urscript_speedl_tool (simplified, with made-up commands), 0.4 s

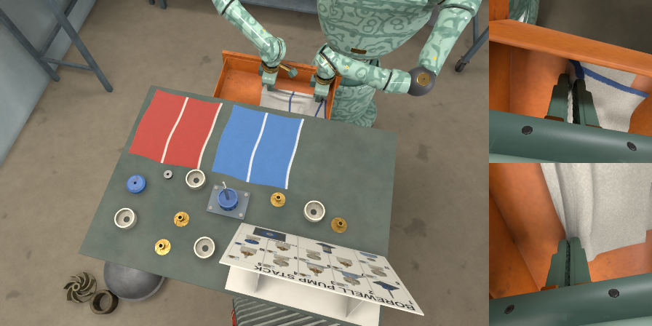R 65 1093 798, 1 100 0, -24 0 -97, 2. L 249 1100 749, 1 100 0, -24 0 -97, 7. Base. Camera 1821, -3 92 40, 100 3 0

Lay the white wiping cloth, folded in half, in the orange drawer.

right: speedl(in_tool([-0.003, -0.032, -0.003, 0.00, 0.00, 0.00]), a=5)
right: rq_move(250)
left: speedl(in_tool([0.001, -0.032, -0.002, 0.00, 0.00, 0.00]), a=5)
left: rq_move(245)
set_base([0.000, 0.000, 0.000])
